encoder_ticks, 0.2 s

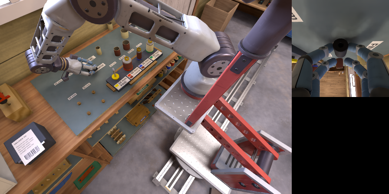R joints -40 57 78 -32 79 57, 800 257 864, -1 -69 -72, 100 -1 0, 27, tips 18 -20 148, 18 22 148, -18 16 146, -18 -16 146. Torso joints 402. Base. Camera 237 460 1444, 31 -38 -87, -77 -64 1
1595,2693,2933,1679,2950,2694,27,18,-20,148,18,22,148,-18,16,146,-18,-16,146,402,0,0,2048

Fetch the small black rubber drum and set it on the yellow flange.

1595,2694,2934,1678,2950,2694,10,18,-9,142,18,3,139,-18,4,139,-18,-4,139,402,0,0,2048
